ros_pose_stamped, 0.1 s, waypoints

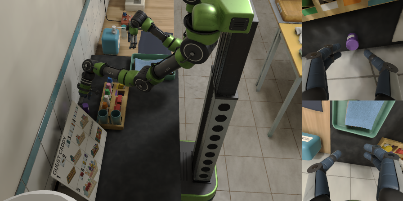R 425 -385 201, 16 6 -98, -35 94 0, 54, tips 0 -36 145, 12 35 147, -12 35 147. L 655 35 95, 17 -4 -98, 26 97 0, 55, tips 0 37 145, 12 -36 147, -12 -35 147. Base. Camera 234 1195 1416, 2 -67 -74, -100 -5 2
right_pose: {position: {x: 0.4255, y: -0.3854, z: 0.2012}, orientation: {x: -0.177, y: 0.980, z: 0.017, w: 0.086}}
right_gripper: {position: 0.0545}
right_thumb: {thumb_x: 0.0000, thumb_y: -0.0364, thumb_z: 0.1453}
right_index: {index_x: 0.0115, index_y: 0.0351, index_z: 0.1467}
right_middle: {middle_x: -0.0115, middle_y: 0.0352, middle_z: 0.1467}
left_pose: {position: {x: 0.6546, y: 0.0348, z: 0.0948}, orientation: {x: 0.132, y: 0.987, z: -0.011, w: 0.088}}
left_gripper: {position: 0.0550}
left_thumb: {thumb_x: 0.0000, thumb_y: 0.0367, thumb_z: 0.1454}
left_index: {index_x: 0.0115, index_y: -0.0355, index_z: 0.1466}
left_middle: {middle_x: -0.0115, middle_y: -0.0354, middle_z: 0.1466}
base: {forward: 0.0000, left: 0.0000, turn_left: 0.000}

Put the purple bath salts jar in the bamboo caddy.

right_pose: {position: {x: 0.4251, y: -0.3860, z: 0.2015}, orientation: {x: -0.180, y: 0.980, z: 0.018, w: 0.083}}
right_gripper: {position: 0.0550}
right_thumb: {thumb_x: 0.0000, thumb_y: -0.0367, thumb_z: 0.1454}
right_index: {index_x: 0.0115, index_y: 0.0338, index_z: 0.1468}
right_middle: {middle_x: -0.0115, middle_y: 0.0342, middle_z: 0.1468}
left_pose: {position: {x: 0.6546, y: 0.0348, z: 0.0748}, orientation: {x: 0.132, y: 0.987, z: -0.011, w: 0.088}}
left_gripper: {position: 0.0548}
left_thumb: {thumb_x: 0.0000, thumb_y: 0.0365, thumb_z: 0.1454}
left_index: {index_x: 0.0115, index_y: -0.0356, index_z: 0.1466}
left_middle: {middle_x: -0.0115, middle_y: -0.0349, middle_z: 0.1467}
base: {forward: -0.0002, left: -0.0003, turn_left: 0.000}
